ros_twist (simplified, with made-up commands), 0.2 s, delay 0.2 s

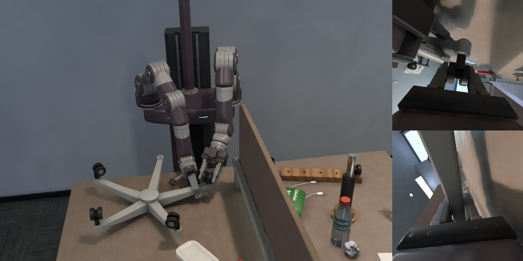R 571 41 58, 98 22 -2, -6 19 -98, 31. L 564 87 115, 75 -34 -57, 39 92 -3, 46. Base. Camera 2008 119 1146, -87 -4 -49, -2 100 -5

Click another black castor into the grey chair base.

right_twist: {linear: {x: -0.001, y: 0.001, z: 0.003}, angular: {x: 0.00, y: 0.00, z: 0.00}}
right_gripper: {position: 0.000}
left_twist: {linear: {x: -0.002, y: -0.001, z: -0.004}, angular: {x: 0.00, y: 0.00, z: 0.00}}
left_gripper: {position: 0.036}
cmd_vel: {linear: {x: 0.000, y: 0.000}, angular: {z: 0.00}}
